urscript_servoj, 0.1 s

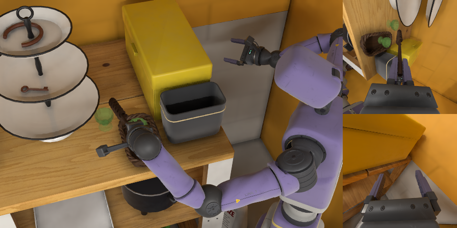R joints 6 99 -29 117 -33 -32 -84, 427 -351 128, 98 -5 -18, 5 -84 54, 68. L joints 73 45 -13 75 81 -91 -119, 484 254 263, 63 -57 -53, 37 -38 85, 10. Torso joints 375. Camera 3 955 1200, 31 -62 -72, -89 -46 1
servoj([0.1057, 1.7350, -0.5073, 2.0390, -0.5783, -0.5641, -1.4693]) # right
rq_move(0) # right
servoj([1.2822, 0.7933, -0.2250, 1.3077, 1.4187, -1.5798, -2.0819]) # left
rq_move(219) # left
set_torso([0.375])

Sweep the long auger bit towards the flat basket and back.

servoj([0.1060, 1.7352, -0.5082, 2.0389, -0.5794, -0.5643, -1.4684]) # right
servoj([1.2624, 0.7900, -0.2043, 1.3136, 1.4295, -1.5507, -2.0880]) # left
rq_move(255) # left
